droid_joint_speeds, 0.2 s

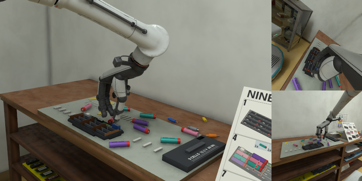R joints 25 16 98 7 99 -148, 531 -79 100, -1 4 -100, 13 99 4, 21, tips 21 44 178, 34 91 180, 8 82 176, -14 57 94, -30 56 85. Torso joints 372. Base. Camera -110 -701 437, 74 61 -28, 64 -76 5

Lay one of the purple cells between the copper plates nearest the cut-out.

[0.00, 0.00, 0.00, 0.00, 0.00, 0.00, 0.45, 0.004, -0.191, -0.008, -0.040, 0.193, -0.016, 0.004, -0.072, -0.253, 0.000, 0.000, 0.000, 0.000, 0.000, 0.000, 0.000, 0.000, 0.000, 0.00]
